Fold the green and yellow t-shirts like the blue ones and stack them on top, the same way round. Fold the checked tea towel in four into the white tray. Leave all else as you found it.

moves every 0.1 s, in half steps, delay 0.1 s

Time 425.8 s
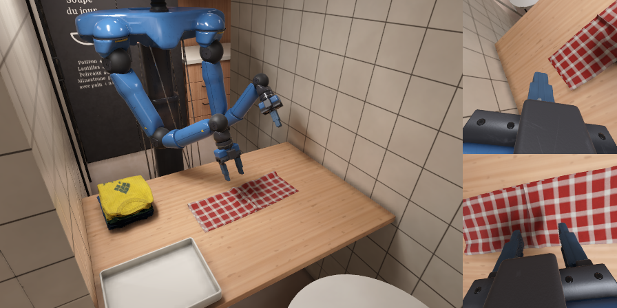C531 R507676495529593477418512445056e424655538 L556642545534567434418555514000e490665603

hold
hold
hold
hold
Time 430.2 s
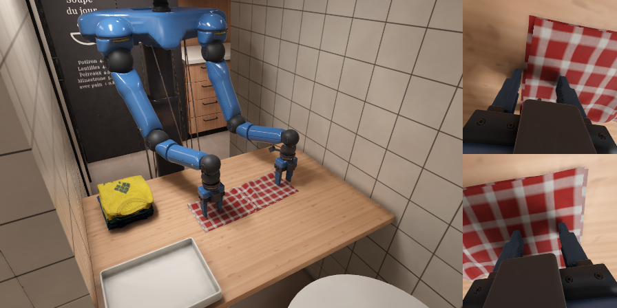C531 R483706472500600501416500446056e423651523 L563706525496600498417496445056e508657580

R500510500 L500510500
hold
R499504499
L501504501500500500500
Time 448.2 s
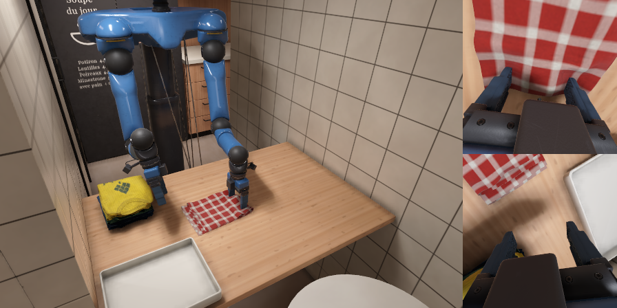C531 R445676457522596481523476406080e399660528 L509706491500600500446500584084e489656568

R580540534504476516500
R574540531505478514500
R565538527507482513500
R556538524507484513500
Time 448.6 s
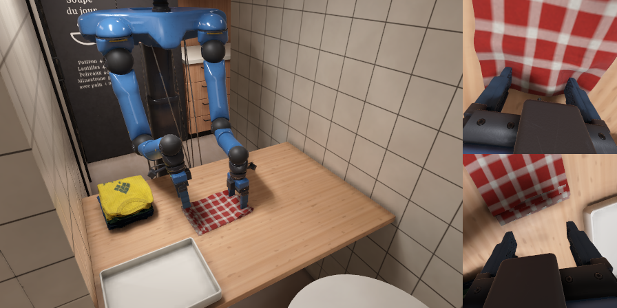C531 R461685463513598489540484410080e407658527 L509706491500600500446500584084e489656568

R545538521505488511500
R538538519505492509500
R534540518505492509500
R532540516507492510500
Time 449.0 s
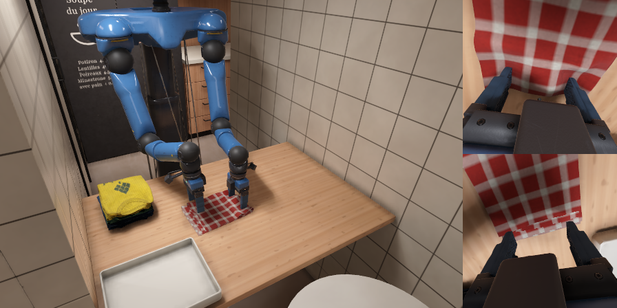C531 R471694468506600494548492413080e413656527 L509706491500600500446500584084e489656568

R529538513508494509500 L500506500
R525538512507496507500
R518532510504496504500
R513526507503496503500
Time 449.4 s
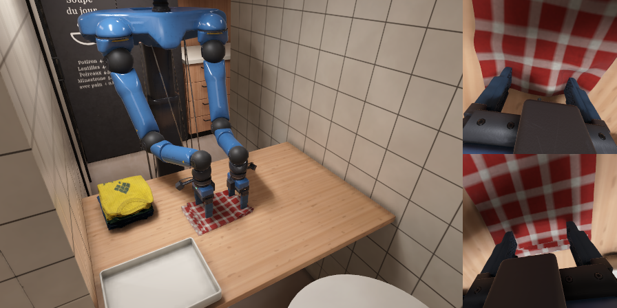C531 R476702471500600499552499415080e418654525 L509706491500600500446500584084e489656568

R504520501
R501516499
R499512499
R497508497
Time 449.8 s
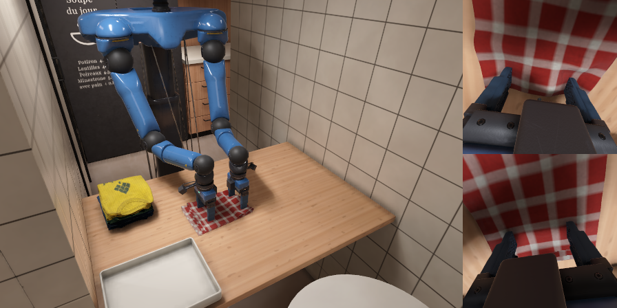C531 R477706471499600500553500415080e418653525 L509706491500600500446500584084e489656568

R496504496
R496500496
R493500496
R492500494
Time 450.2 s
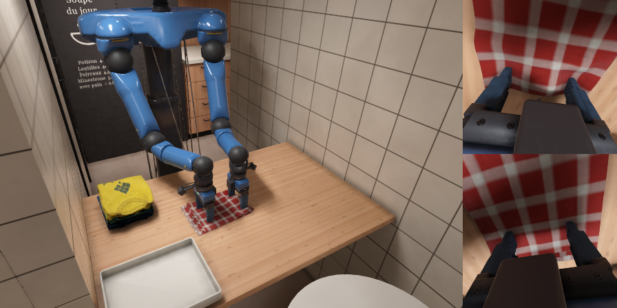C531 R476706470499600499553500415080e418654525 L509706491500600500446500584084e489656568

R490500493
R490500493
R492500494
R493500496
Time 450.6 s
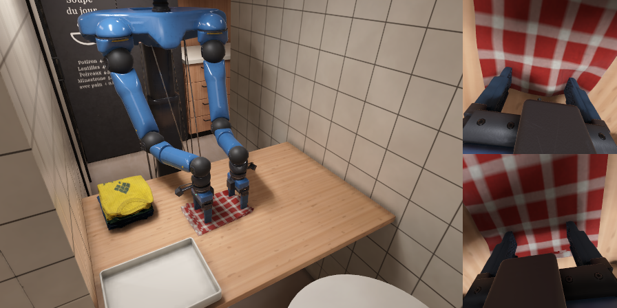C531 R473706469499600499553500415080e417654525 L509706491500600500446500584084e489656568

R494500497
R497500497
hold
R499500499
hold
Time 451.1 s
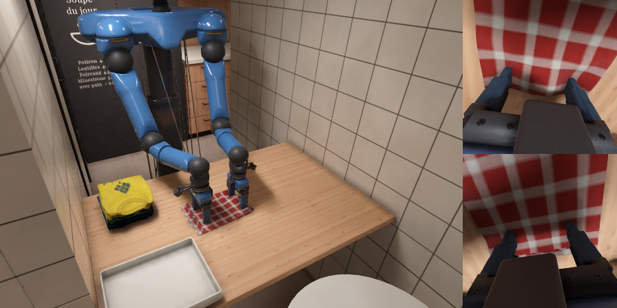C531 R473706468499600499553500415080e416654524 L509706491500600500446500584084e489656568

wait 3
R501502499
hold
hold
R500500500500500500490 L500498500500500500490
R501502499500500500490 L500490500500500500490
R501502499500500500490 L500478500499500499490
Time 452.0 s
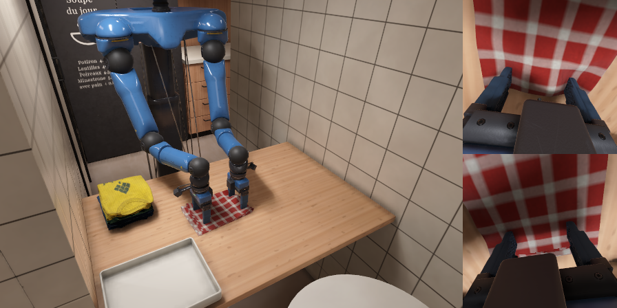C531 R473706468499600499553500415080e416654524 L509706491500600501447500584084e489656568

R500500500 L499470501
R499500501501500499490 L497470503500500500490
R499500501501500499490 L497474503500500500476
R500494503500500500490 L496480504
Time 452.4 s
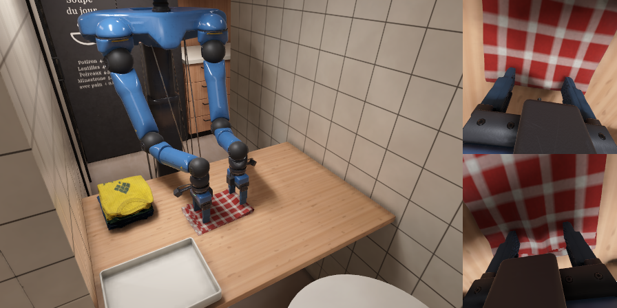C531 R473706468500600500553500415070e416654524 L509700491501600500447501584074e489656568

R500486503 L491486508
R500476503 L486488511
R499470504500500500490 L480490514
R498472507 L477492517
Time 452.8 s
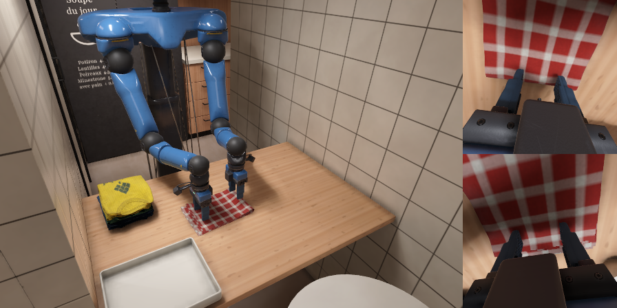C531 R473702469500600500553500415054e416654525 L507697493501600500447501584050e488657569

R498480510 L476494515
R497490517 L477496514
R495498524496500499500 L478500515499500501500
R492500535494500497500 L478506515494500500500
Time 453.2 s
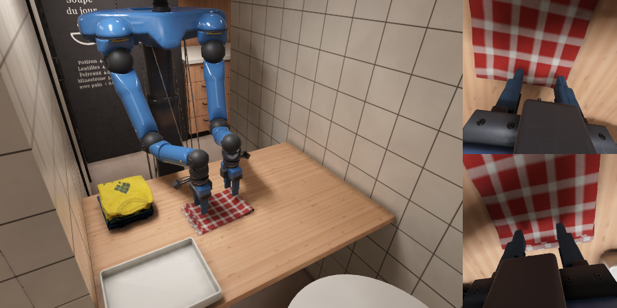C531 R472699472500600499553499415050e415656527 L501696497501600500447501584050e486659573

R491500545493500496500 L478508515492502500500
R489500546493500496500 L477510517490502498500
R491500545493500496500 L480512514489502497500
R492502535494500497500 L484510510492502497500
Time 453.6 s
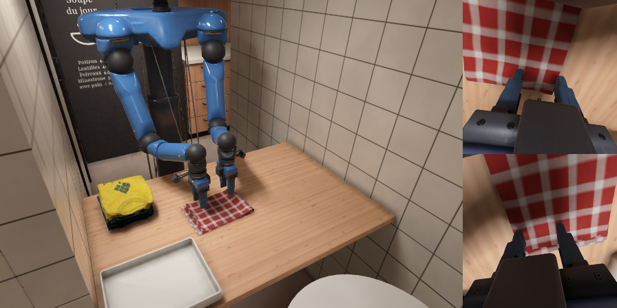C531 R470699481503600494553493415050e408660536 L497698500502600493447507585050e483662581

R495502524496500499500 L491506505494500500500
R498500510 L497504503497500500500
hold
hold
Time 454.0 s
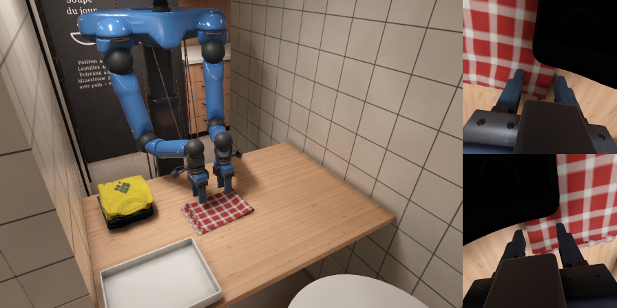C531 R469699485504599491553490416050e406661539 L495699501502599489448511585050e482662584

R500500500
L499500501
R500502500 L499502501
R500508500 L500506500
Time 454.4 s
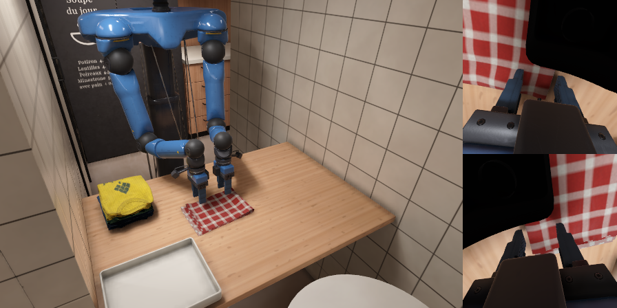C531 R469699485504600491553490416050e406661539 L495699501503599489448511585050e482663584

R500514500500502500500 L500514500501500499500
R500516500 L500518500504502499500
R500518500503502500500 L500520500
R500522500 L500520500503500500500
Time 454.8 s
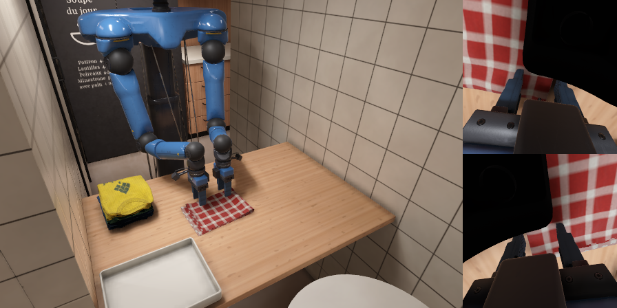C531 R469703485504600492552491415050e406662539 L495703501503600491449509585050e482662583

R500520500501500501500 L499520501504500499500
R500518503501500501500 L500518500
R501512501501502501500 L500514500501502499500
R500510500 L500508500
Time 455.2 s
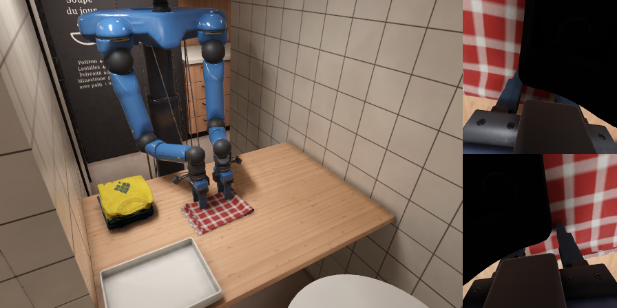C531 R469707485503600493551493414050e406661539 L495707501504600493449508586050e482662583

hold
hold
R500508500499500499460 L500506500500500500460
R501508499499500499460 L501506499499500499460
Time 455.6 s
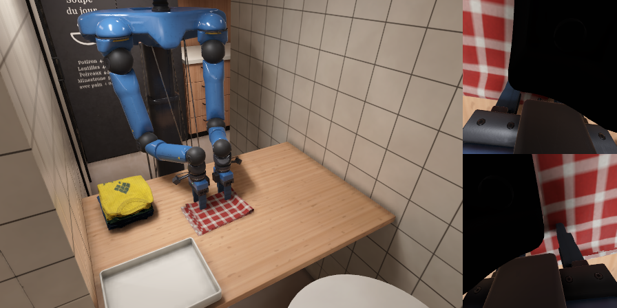C531 R469707485503600493551493414050e406661538 L495707501504600493450508586050e482662583

R501508496497500497460 L501508496497500500460
R504508493496500499500 L504508493496500499500
R507508487492500497490 L507506487493500496490
R509508483492500497490 L507506487494500497490
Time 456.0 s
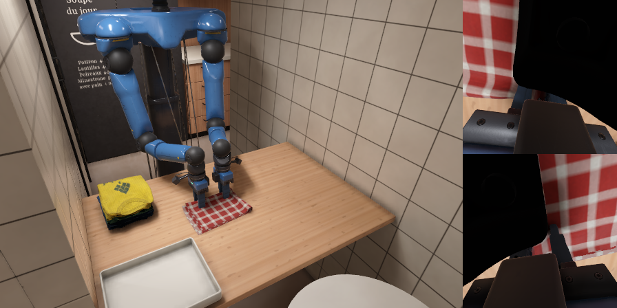C531 R470707485504600491551490415039e406661539 L495707500506599490450511586031e482662583

R506508486493500496490 L506508489494500497490
R507508485490502496490 L509508486493500496490
R507508485490502496467 L510508485490500496490
R507508487 L510508485492500497490
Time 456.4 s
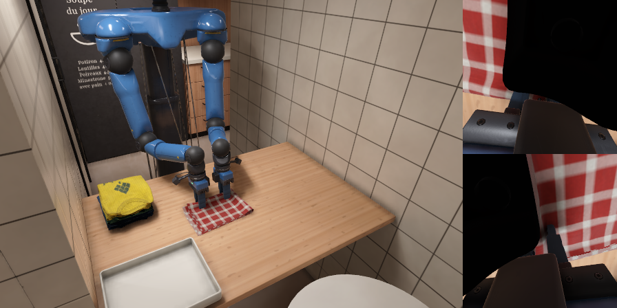C531 R471706483507599486550485415031e405662539 L496707499508599486450516585023e482663584

R504510493496500499500 L506508492496500499490
L507508490497500497490
L507508490497500497490
L503508494497500500492
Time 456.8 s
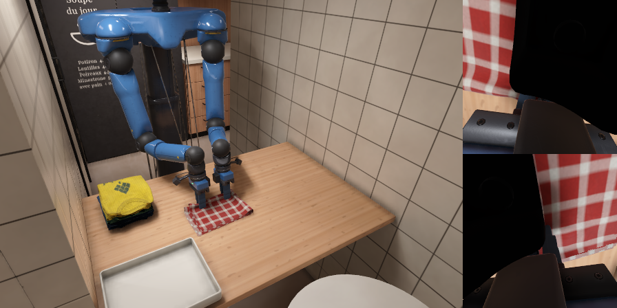C531 R472707482508598485550483415012e405662540 L497707498509598485450517585015e482663584

R500508497 L503508497499500501492
L503508497500500500492
L501508499501500499495
L500508500500500500495
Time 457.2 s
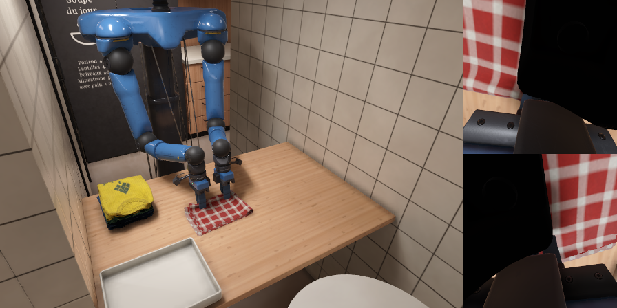C531 R472707482508598484550482415012e405662540 L497706497509598484450518585008e482663584

L501510501501500501500
hold
hold
R500504497 L503506500500500500500
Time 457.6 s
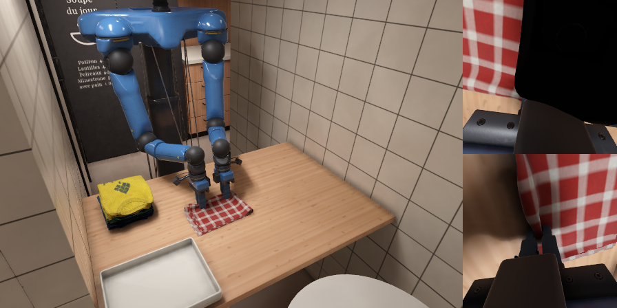C531 R472707482508598484550482415012e405662540 L497706497509598484450519585008e482663584

R500498494497500500500 L504500499
R502488493494500500500 L504490496497500500500
R504478493493500498500 L506480494494500497500
R504468493492500497500 L506472494492500497500
